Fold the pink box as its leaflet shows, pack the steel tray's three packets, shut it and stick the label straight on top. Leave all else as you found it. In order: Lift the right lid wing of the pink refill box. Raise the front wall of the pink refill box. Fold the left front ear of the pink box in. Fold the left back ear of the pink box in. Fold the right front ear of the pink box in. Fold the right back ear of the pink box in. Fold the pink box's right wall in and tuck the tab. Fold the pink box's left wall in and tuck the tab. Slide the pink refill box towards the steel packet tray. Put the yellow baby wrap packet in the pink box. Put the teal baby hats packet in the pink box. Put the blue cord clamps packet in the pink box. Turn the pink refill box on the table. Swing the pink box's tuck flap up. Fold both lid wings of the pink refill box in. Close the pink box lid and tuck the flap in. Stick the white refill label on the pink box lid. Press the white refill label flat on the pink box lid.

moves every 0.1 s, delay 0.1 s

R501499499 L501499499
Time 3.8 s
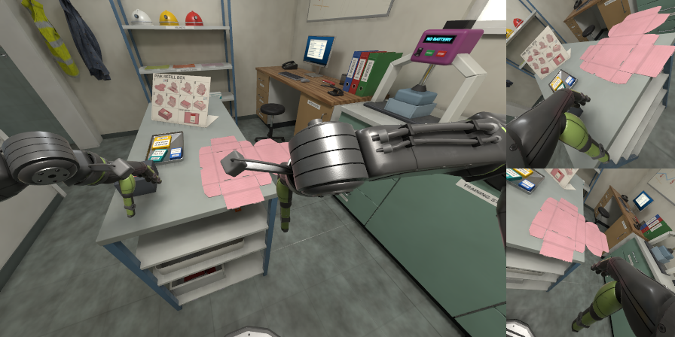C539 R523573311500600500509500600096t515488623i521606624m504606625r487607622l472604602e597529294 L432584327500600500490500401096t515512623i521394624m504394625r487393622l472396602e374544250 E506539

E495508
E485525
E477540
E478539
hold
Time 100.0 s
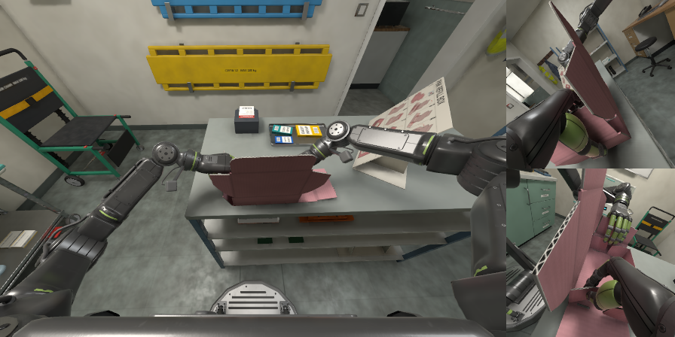C548 R540619333493595469400493503000t508541623i521548623m508554625r490543556l478542551e612552295 L490612334544590504411544491074t515502625i521413626m504412626r488415622l472412609e406601275 E500549

L507503500500500500500t500486500i499505500m500504500r500503499l500504500
L507503500500500503500t500489500i500505500m500504500
L506505500499500508500t500487500i500505500m500504500r500504500l500499500
R500499499500500500500 L505507499498500512500t500486499i500506499m500505499r500504500l500499500
L504509499498500515500t500485499i500506500m500505500r500504500
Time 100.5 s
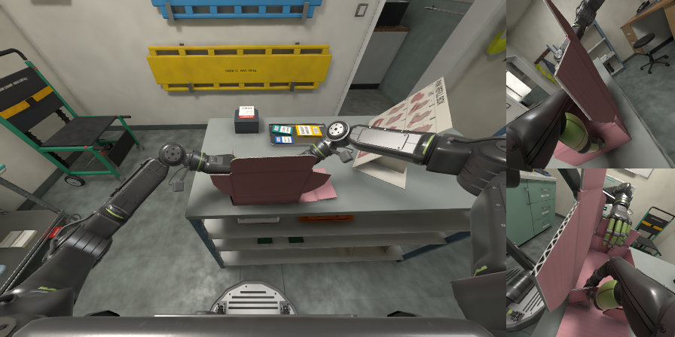C548 R540619333493595469400493503000t508541623i521548623m508554625r490543556l478542551e612552296 L493613335537593504408538492059t516492625i521419626m504416625r488417621l472412609e408601278 E500549

L503511500498500515500t500483498i500506499m500505500r500504500l500501500
L502510500498500510500t500480498i500506500m500506500r500505500l500501500
L501508499498499505500t500479497i500506499m500505499
L500508499498499502500t500478497m500504499r500503500
Rt514526488m497481488 Lt500478497i500503500
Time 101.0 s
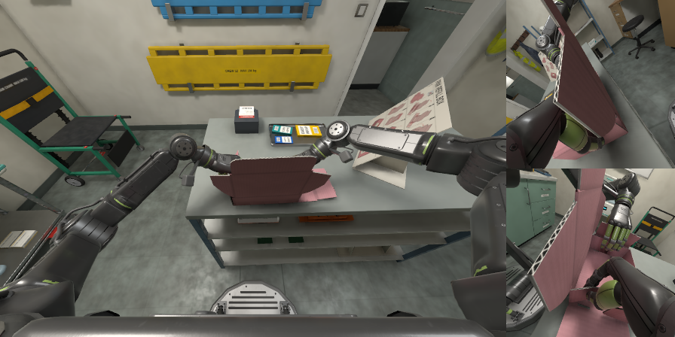C548 R540619333493595469400493503000t508541623i521548623m508554625r490543556l478542551e612552296 L493615335518598503402518492047t516489625i521429625m504425624r488424621l472413609e410596285 E500549

Lt500477496i500502499l500502500
Lt500476496i500502499m500501500
Lt500475496i500502499
Lt500477496l500503501
R499501500499500500500 L501504499498499497500t500478496i500499500
R499503501497500500500 L500500500498498495500t500479497
R499506502495500500500 L498495501499498493500t500481497i500498501m500499500l500501500
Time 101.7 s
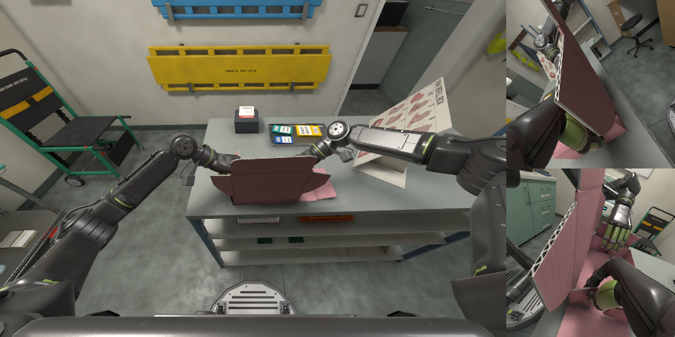C548 R540619334493595469400494502000t508540623i521547623m506554625r490543556l478542551e611552296 L492615335518598503402518493043t516487624i521432623m504427624r488425621l472415609e410596285 E500549

R500508502494500500500 L497489501499498491500i500498501
R500508500495500500500e492503506 L497485501499498489500t500481497i500504500m500505500r500506500
R501508499497500500500 L498481501500499488500t500488498i500504500r500507500
L499480501500499488500t501480496i500508499m500506500l500501500
L501480501500499486500t502475492i500509497m500506499
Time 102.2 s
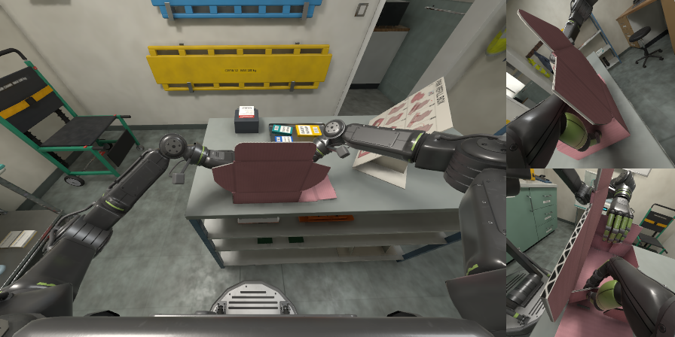C548 R540620335493592462400493502000t507540623i521546623m506554624r490543556l478542551e608553298 L491609336533594504406533491030t516477624i521433624m504430624r488430621l472416609e408597281 E500549

Rt511531486i499491496m499486493 L503481500501500484500t502479494i500506498m500503499
L504482500501500483500t501483496i500504500m500505500r500505500l500501500
L507484500501500483500t500492499i500498502m500502501
L509488500501500484500t500498500i500495502m500499501
L512495500501500487500t500499500i500494502
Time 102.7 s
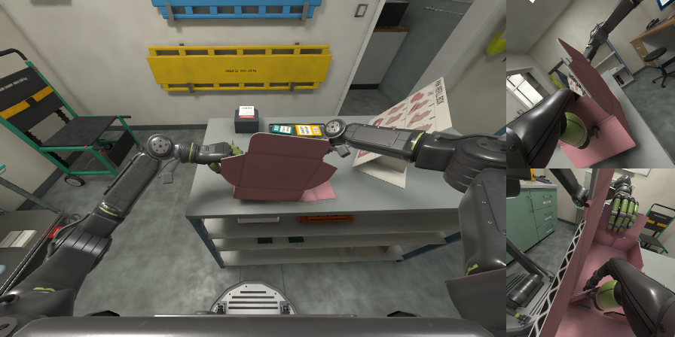C548 R541620335493592462400493503000t507540623i520545622m509554624r490543556l478542551e608553299 L493599337557582506418557492017t516471623i521441623m504437624r488436621l472417609e408602277 E500549

L516503501500500490500t500496499i500496501
L518509500500500492500t502493499i500497500
L519512498t504491499i500498500m500499500
L513511497500501495500t505485499i500501500
L504509496500501492500m500500501
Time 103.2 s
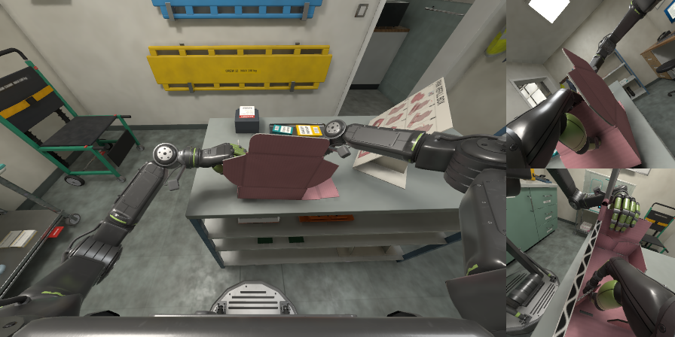C548 R541620335493592461400494503000t503541622i520541621m509553624r490543556l478542551e609553299 L497600337568573508427568492039t510488624i521434625m504434624r488437621l472417609e413607274 E500549

L498507496t506480499
L498505496500501499500m500501500
R497504499 L500503496499501506500
L502501497498501512500e490485511
L503500498498500516500t504487499
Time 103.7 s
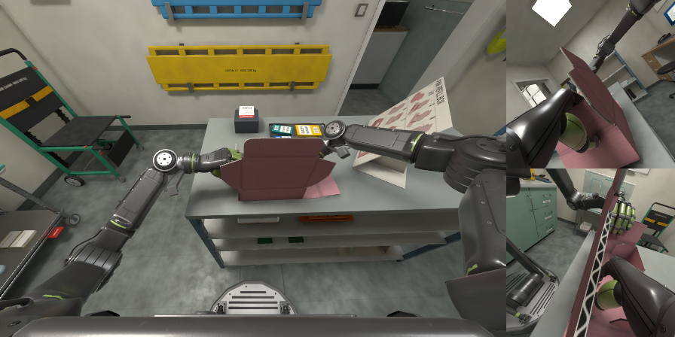C548 R541621334493592461400494503000t503543622i520541620m509554624r490543556l478542551e608553299 L495604336569572507428569493034t511484625i521436625m504435625r488437621l472417609e412609271 E500549

L503500499498500518500t504488499
L503500499498500518500
L503500499499501518500
L502500499499501515500
L501499498499500508500
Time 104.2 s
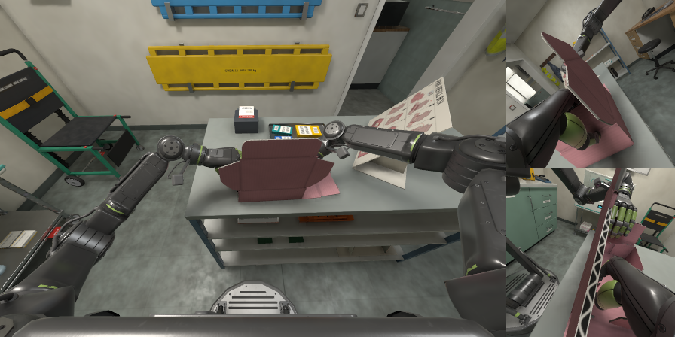C548 R541621334493592461400494503000t503543621i520541621m509554625r490543556l478542551e608553298 L495606336542591504410542491028t513478625i521436625m504435625r488437621l472417609e409599281 E500549

Lt502491498i500501500m500501500r500502500
hold
R500499499 L499499499i500501500m500501500
Li500501500m500501500
Lr500501500
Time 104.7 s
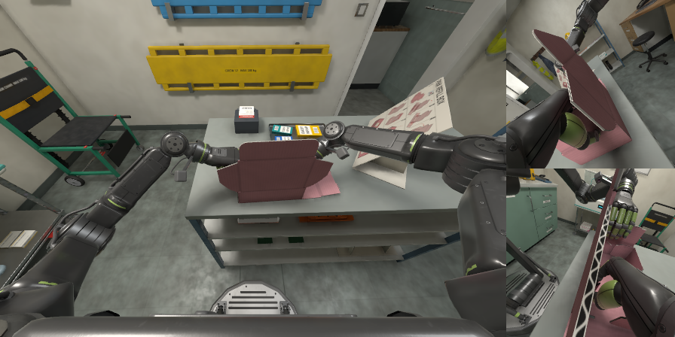C548 R541621334493592461400494503000t503544621i520542621m509554625r490543556l478542551e608553298 L495606336535594503407535490023t514474624i521437625m504436625r488439621l472417609e409597283 E500549

hold
Lt501494499
R499500499
R498502500 L502499498500500502500i500501500m500501500
R496505501500501500500 L503499498500500505500
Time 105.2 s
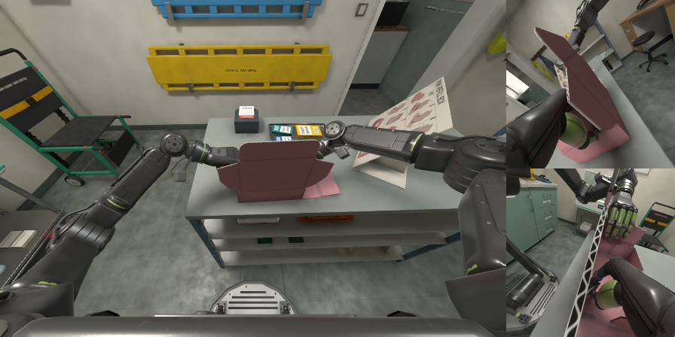C548 R541621334493592461400494503000t503544621i520542621m509554625r490543556l478542551e608553298 L494606336535594503407535490021t515473624i521437625m504436625r488440621l472417609e409597282 E500549

R497505501 L503498499500500504500r500501500
hold
hold
L502496500500500498500
L504494502500500496500t501496499i500497500m500498500r499497501l500501500
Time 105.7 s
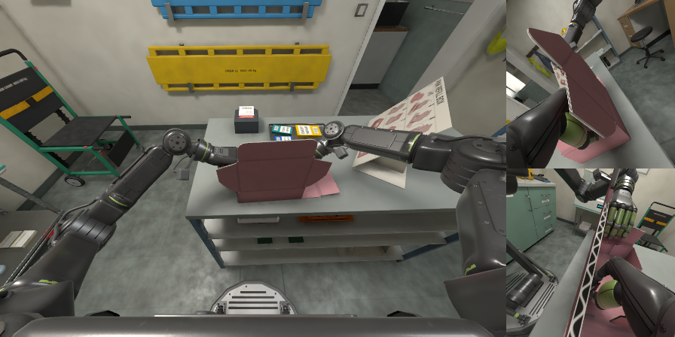C548 R540622335493592461400494504000t503544621i520542621m509554625r490543556l478542551e607554299 L495606336530595503405531490021t514474624i521438625m504437625r488441621l472417609e409596285 E500549

L505491504501500494500t501502500i500491501m500492501r499490501l500503500
L505489505501500493500t500507501i500487501m500488501r500485500l500504500
L505488505501499492500t500507500i500489500m500489500
L504489505501499490500t500505500m500494500r500492499
L502489503501500487500r500496500
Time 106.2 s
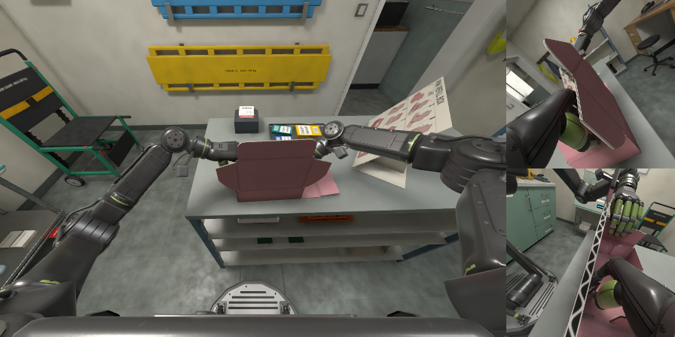C548 R540622335493592462400494504000t503544621i520542621m510554625r490543556l478542551e607554299 L497601339542591505410542490044t515484625i521425625m504425625r488426622l472421609e411597284 E500549

L501489501502500484500
L500488500502500482500t500498500
L500489499502500482500t500497500
L503494500502500485500t500496499
L507498500501500487500t500495499
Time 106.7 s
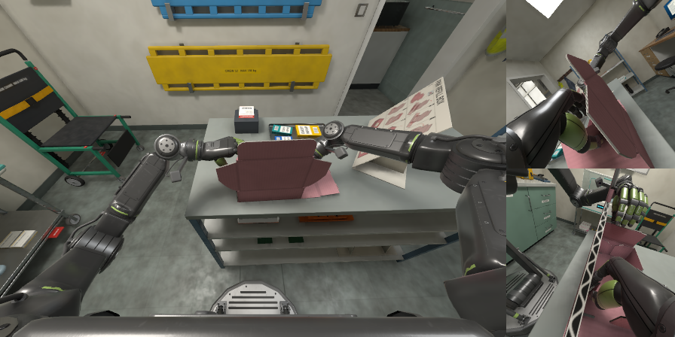C548 R540622335493592462400494504000t503544621i520542621m510554625r490543556l478542551e607554299 L499595339567574508426567492047t515486625i521424625m504424625r487423622l472421609e413604279 E500549

L509502500501500490500
Ri500494497m495484492 L511505500501500492500t500496500
L511508500500500495500t500496500
L510509499500500497500
R498504499t515527487i498497499 L507507499500500498500
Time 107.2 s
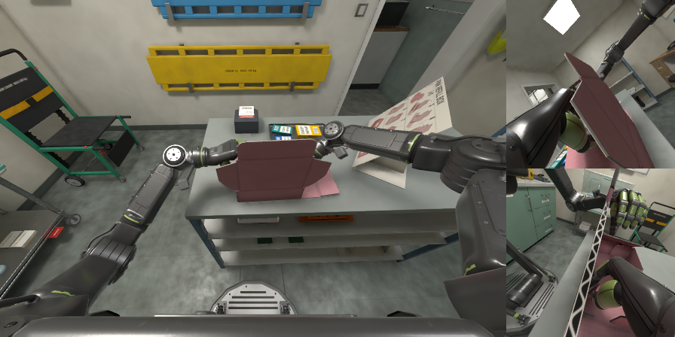C548 R540622335493592462400494504000t503545621i522541621m510555626r490543556l478542551e607554299 L504597340577563509437577493043t515481624i521424625m504424625r487423622l472421609e419611275 E500549

L504504499
L502502499500500499500t501500501
Lt501501501
Ri498495497m495483491 Lt501502501
Lt501503500
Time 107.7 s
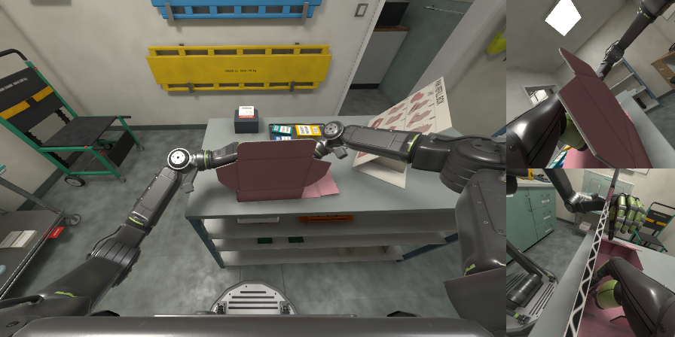C548 R540622335493592461400494504000t503545621i522541622m510555626r490543556l478542551e607554299 L506599340578562509439579493041t515480624i521424625m504424625r487423622l472421609e421612274 E500549

Lt501495500i500504500m500505500r500505500l500505500
Ri498497499 L498501500t500495500
L496503500500501501500i500504500m500505500r500505500l500505500
L495505501500501502500t500497500i500504500m500505500r500505500l500505500
Ri497495497 L494506502500500503500t500498500i500504500m500505500r500505500l500505500
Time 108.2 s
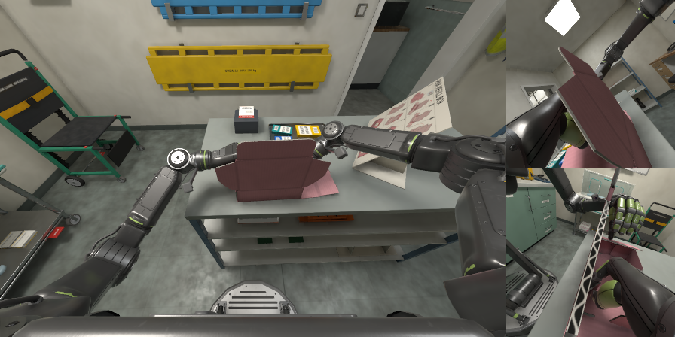C548 R540622335493592461400493503000t502546621i522541622m508555626r490543556l478542551e607554299 L505600340577563508437578493028t516473624i521429625m504430625r488429622l472427609e421612274 E500549

L492507501500500507500i500504500r500504500l500504500
Rt516526488i498493496 L491507500499500511500i500504501
Ri500491495 L492507500499500514500t500499500i500501500m500501500
L493508500498500516500t500492498i500504499m500504499
Ri498495497 L495507499498500518500t499506501i500501500m499500500
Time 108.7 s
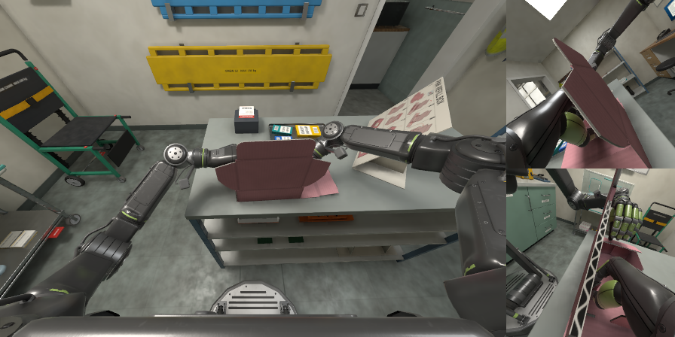C548 R540622335493592462400494504000t502546621i522540621m508555626r490543556l478542551e607554299 L501604341565576507425565492017t516466623i521433625m504434625r488433622l472431609e416608277 E500549

Ri498497498 L497506499499500518500t498517502i500494500m500493500r500494500l500494500
L498504498499500518500t498530503i500487501m500486501r500489500l500488500
L498502499498500518500t499530501m500488500r500489500
Ri499493496 L496501499498500517500t499527500i500493500
L495502499498500517500t499523500
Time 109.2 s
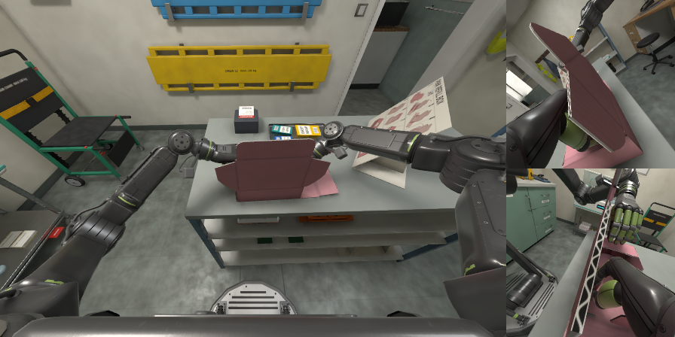C548 R540622335493592462400493504000t502546621i520542622m508555626r490543556l478542551e607554299 L499606340536593504407536490043t515481623i521423626m504422625r487422622l472420609e413598285 E500549

L495502499499500515500t499517500
L496501499499500513500t500498501i500503500m500502500
L498500499499501508500t500487501i500504500
L500498499499501503500t501485500i500504499r500506500l500506500
hold
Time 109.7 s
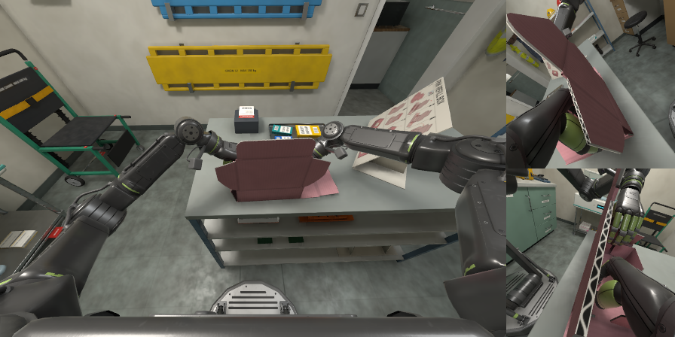C548 R540622335493592461400493504000t502546621i520542621m508555626r490543556l478542551e607554299 L496607340514599501401514490052t515491625i521425625m504423625r487421622l472420609e415591292 E500549

Lt501492500i500503500m500502500r500506500l500506500
Lt500497500i500495501m500498500r500495500l500495500
Lt500497500i500495501r500494500
Lt500502500i500491500m500493500r500490500l500490500
L502499500t500509500i500488500m500488500r500487500l501490500
